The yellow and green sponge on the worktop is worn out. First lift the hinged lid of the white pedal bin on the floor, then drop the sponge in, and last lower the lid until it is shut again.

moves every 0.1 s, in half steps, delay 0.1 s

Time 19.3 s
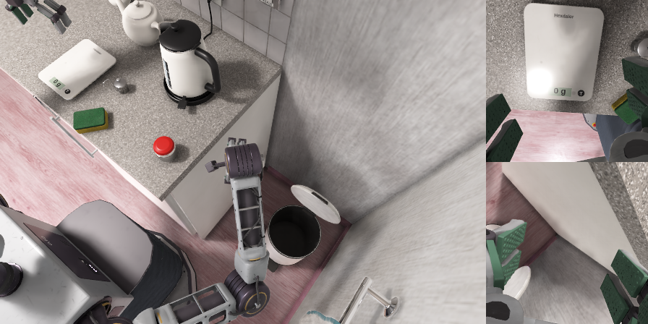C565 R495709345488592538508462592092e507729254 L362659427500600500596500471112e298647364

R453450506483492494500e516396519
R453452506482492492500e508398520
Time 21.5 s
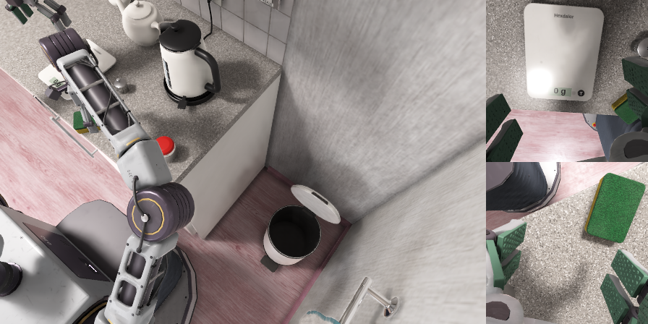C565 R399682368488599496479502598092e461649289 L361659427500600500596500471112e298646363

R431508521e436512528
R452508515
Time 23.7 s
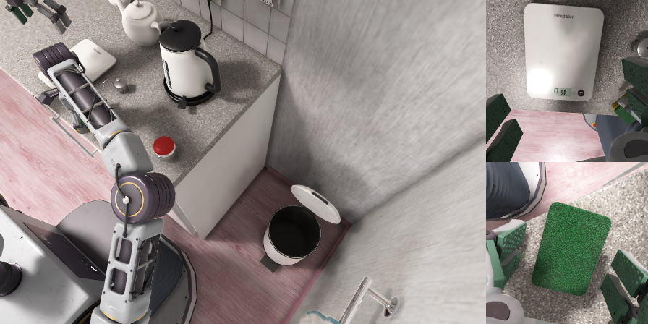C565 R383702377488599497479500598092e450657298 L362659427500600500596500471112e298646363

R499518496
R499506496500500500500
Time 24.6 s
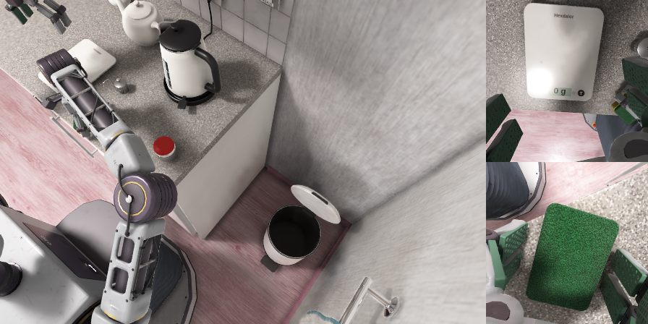C565 R383706377488599498479500598084e451659298 L361659427500600500596500471112e298646363

hold
R500498496500500500493
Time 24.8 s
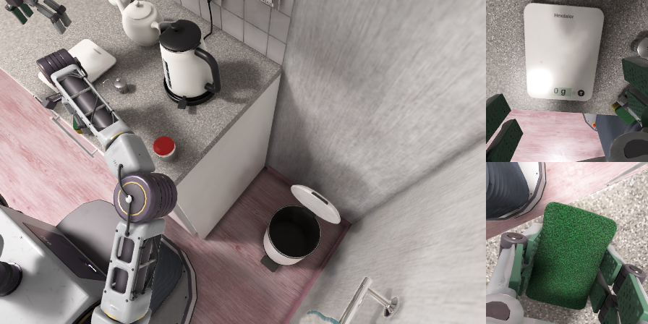C565 R383706377488599498479500598056e451659298 L361659427500600500596500471112e298646363

hold
hold
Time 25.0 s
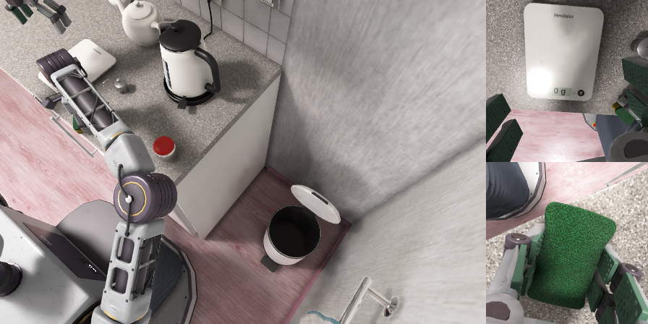C565 R383706377488599498479500598053e451659298 L361659427500600500596500471112e298646363

hold
R507482495
R516464492502502499500
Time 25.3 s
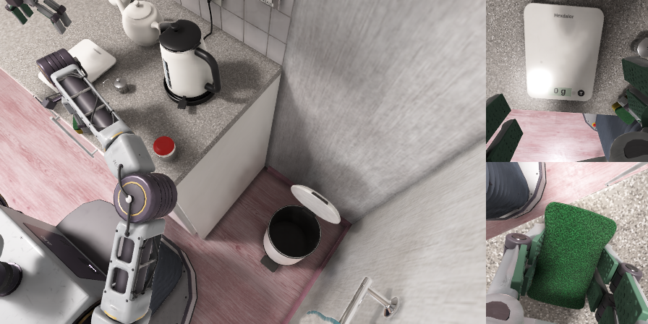C565 R383706377488599497479500598053e451659298 L361659427500600500596500471112e298646363

R537446485509508494500
R558442479515516488500
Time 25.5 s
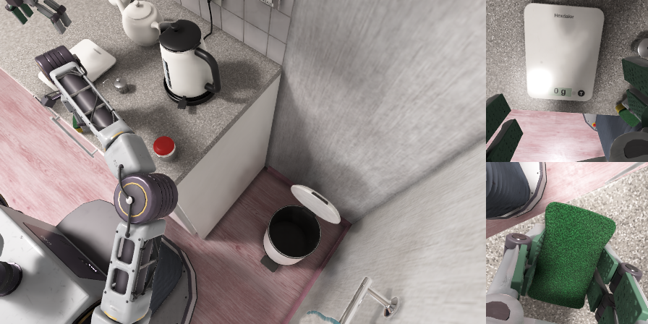C565 R385702376489599498480499598053e452658298 L361659427500600500596499471112e298646363

R575440477521520483500e545446450
R581446477523522482500e546446443
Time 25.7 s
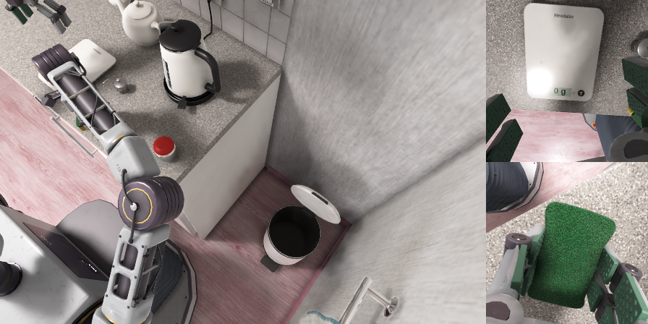C565 R392696374494600505486494599053e456653294 L362659427500600500596499471112e298646363

R583452476526522483500e550450437
R585458475528522485500
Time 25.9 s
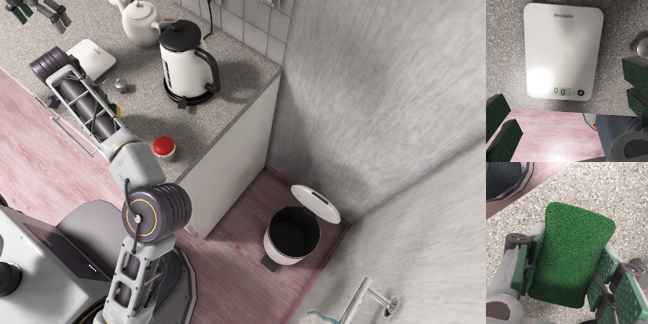C565 R400690372501599515494486599053e461647287 L362659427500600500596500471112e298646363

R585462475530520484500
R585464475531518486500
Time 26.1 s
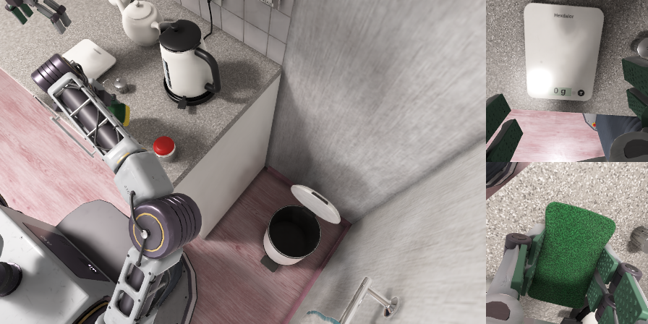C565 R409686370508597525500475597053e467642280 L361659427500600500596499471112e298646363

R584468478532516488500e547474428
R586470477532516489500
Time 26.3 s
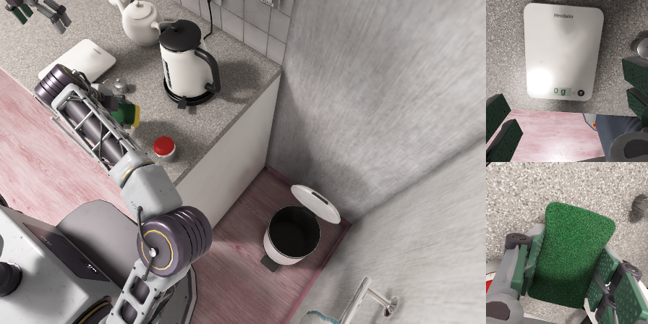C565 R418683368514593535505464593053e473639272 L361659427500600500596499471112e298646363

R587472476534518489500
R590474477535518491500
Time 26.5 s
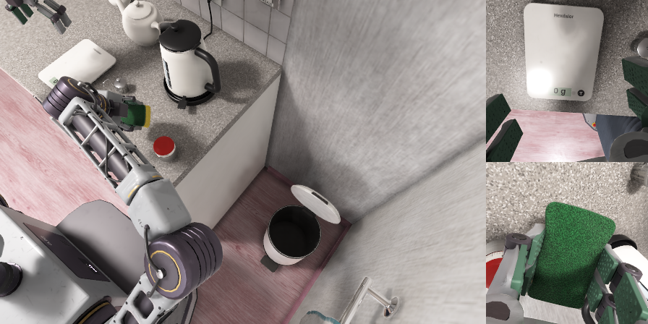C565 R427680366520587545508453588053e478636264 L361659427500600500596499471112e298646363

R592478477534518493500e545498424
R598482476533518496500e545504424
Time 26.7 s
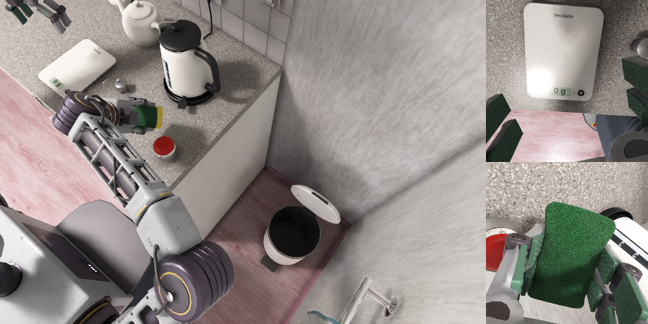C565 R436678364526580554512442580053e483636256 L361659427500600500596499471112e298646363

R604486474533520496500e548514425
R608490475532520498500e549524427
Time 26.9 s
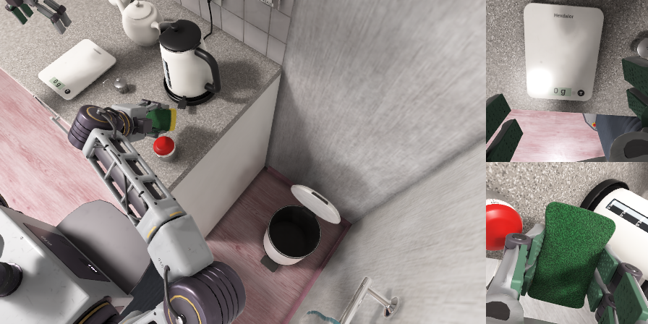C565 R446677361531573561517433572053e488636247 L361659427500600500596499471112e298646363

R611498476527522502500e545528433
R613506475523524504500e541532441
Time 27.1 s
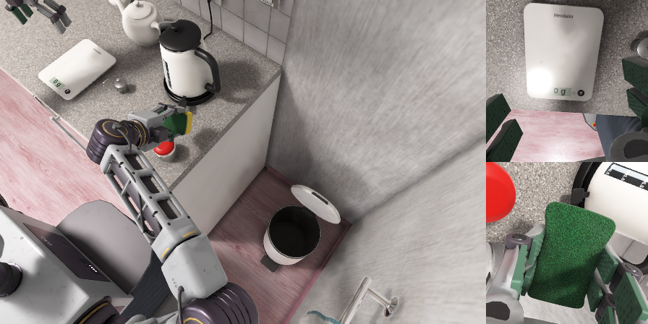C565 R458676359535566567521425563053e493638239 L361659427500600500596499471112e298646363

R613516477517526506500e539536452
R612524478512526508500e535538463
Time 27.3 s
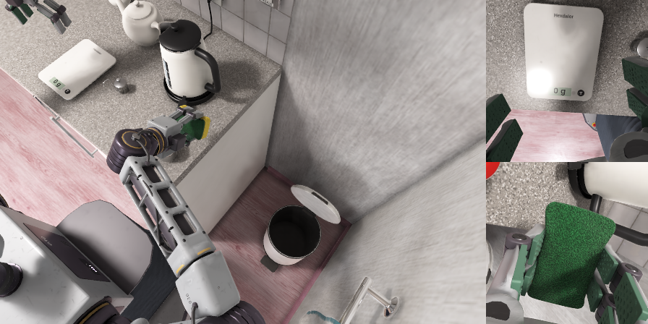C565 R470677357540561568528421554053e498641232 L362659427500600500596499471112e298646363

R609534481506528509500e526534475
R604544480500530511500e521530487
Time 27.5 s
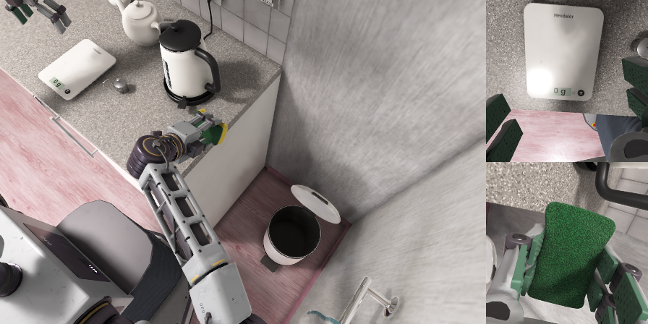C565 R481680355544560566536420549053e502645228 L362659427500600500596499471112e298646363

R599556483496532512500e517526500
R593560485492532512500e522534513
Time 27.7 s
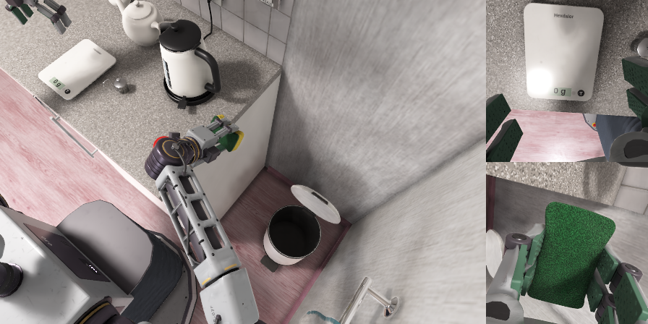C565 R492686353549563561544422545053e504649226 L362659427500600500596500471112e298647363

R573560488489526511500e530554527
R555550491490522508500e534568532
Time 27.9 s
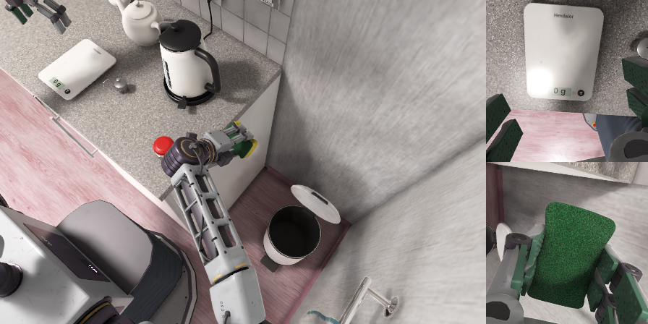C565 R502693352552567553552426542053e506652226 L361659427500600500596500471112e298646363

R546548492491520506500e532572532
R542548492491520506500e528570532
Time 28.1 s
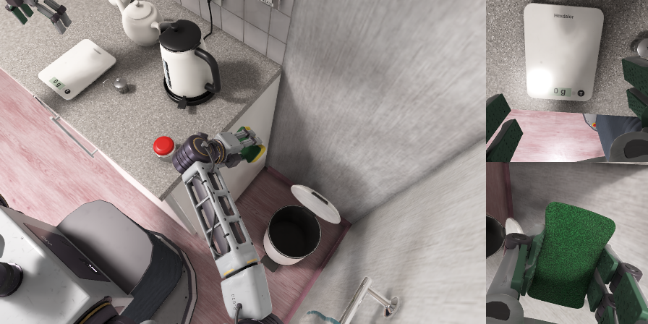C565 R507698351554570547557429541053e510659229 L362659427500600500596500471112e298647363

R540550493491518506500e523572532
R538552493490518506500e519570531
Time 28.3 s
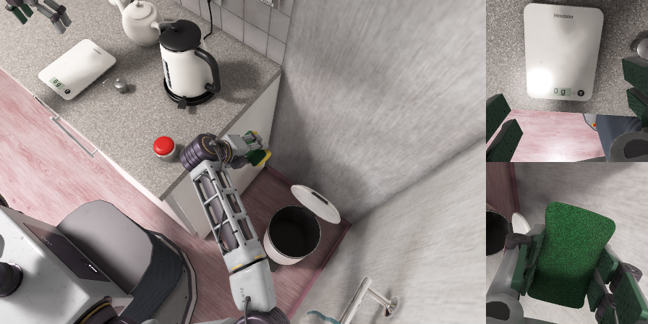C565 R511703351555573540562432539053e513666232 L362659427500600500596500471112e298646363

R538556493490518506500e515572533
R536558494491518506500e512576532
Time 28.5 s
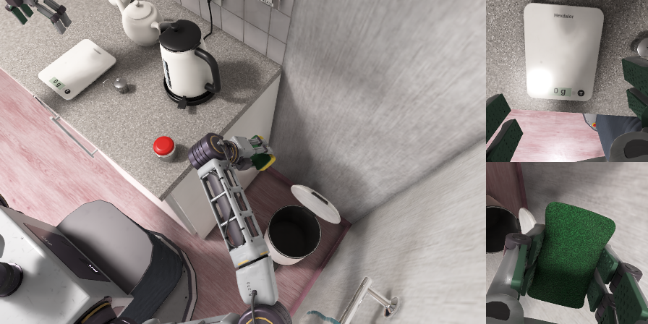C565 R515709350556576534566435537053e515673234 L362659427500600500596500471112e298647363

R536562492491518504500e509580533
R534564493493520503500e504578533
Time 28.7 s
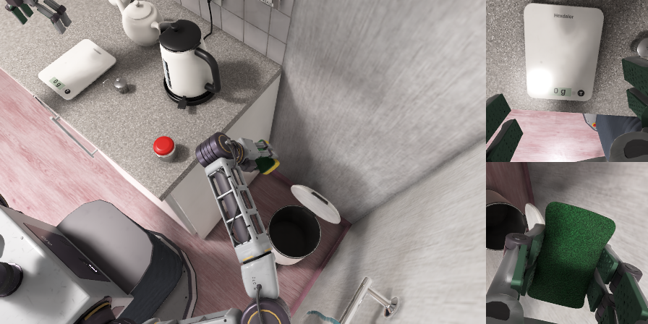C565 R519716350556578528570438535053e516681237 L362659427500600500596500471112e298646363

R534566493493520503500e501580530
R532570494493518503500e499582524 Le508500503
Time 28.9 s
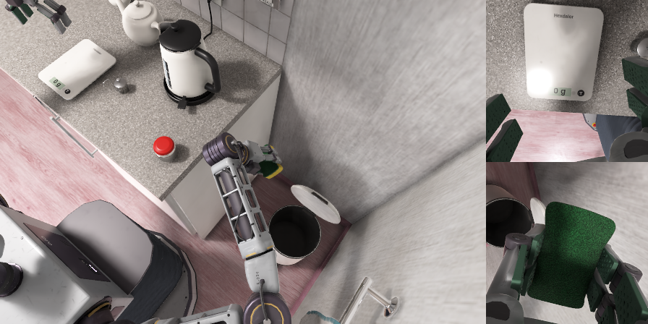C565 R523723349557580521573440532053e517689240 L362659427500600500596500471112e297646363

R531574492494518502500e495586519
R531578492496518501500e490586519
